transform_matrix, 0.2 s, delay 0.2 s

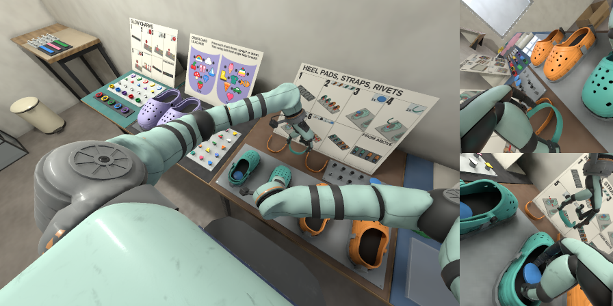R 336 57 34, 0 -1 -100, 100 1 0, 18, tips 11 19 104, 13 62 105, 6 37 56. L 526 56 88, 0 0 -100, -1 100 0, 42, tips 12 -1 104, 13 -74 105, 6 -37 56. Base. Camera 94 44 595, 43 35 -83, 57 -82 -5
right matrix: -0.014 1.000 0.001 0.336 1.000 0.014 -0.008 0.057 -0.008 0.000 -1.000 0.034; gripper: 0.018; thumb: 0.011 0.019 0.104; index: 0.013 0.062 0.105; middle: 0.006 0.037 0.056
left matrix: -1.000 -0.011 -0.003 0.526 -0.011 1.000 0.001 0.056 0.003 0.001 -1.000 0.088; gripper: 0.042; thumb: 0.012 -0.001 0.104; index: 0.013 -0.074 0.105; middle: 0.006 -0.037 0.056
base: 0.000 0.000 0.000

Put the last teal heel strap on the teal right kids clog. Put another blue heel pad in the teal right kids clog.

right matrix: -0.013 1.000 0.001 0.336 1.000 0.013 -0.007 0.057 -0.007 0.001 -1.000 0.034; gripper: 0.019; thumb: 0.012 0.017 0.104; index: 0.013 0.063 0.105; middle: 0.006 0.037 0.057
left matrix: -1.000 -0.011 -0.003 0.525 -0.011 1.000 0.002 0.056 0.003 0.002 -1.000 0.088; gripper: 0.027; thumb: 0.013 -0.008 0.105; index: 0.013 -0.068 0.105
